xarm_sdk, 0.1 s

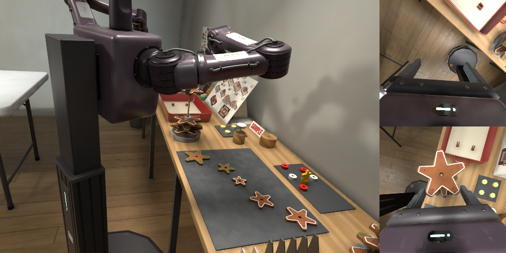R 428 -5 254, 7 46 -88, 99 -15 0, 88. L 384 403 255, 0 0 -100, 5 -100 0, 110. Base. Camera -368 -758 555, 66 64 -40, 72 -68 10
right.set_servo_cartesian([428.0, -4.5, 253.9, -180.0, -28.0, 81.1])
right.set_gripper_position(680)
left.set_servo_cartesian([383.9, 403.3, 254.7, -180.0, 0.1, 2.6])
left.set_gripper_position(850)
base.move(0.0, 0.0, 0.0)

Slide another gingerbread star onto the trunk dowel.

right.set_servo_cartesian([427.8, -5.2, 238.1, -180.0, -28.1, 81.1])
right.set_gripper_position(644)
left.set_servo_cartesian([384.1, 403.1, 254.7, -179.9, 0.1, 2.6])
base.move(-0.1, -0.2, 0.0)
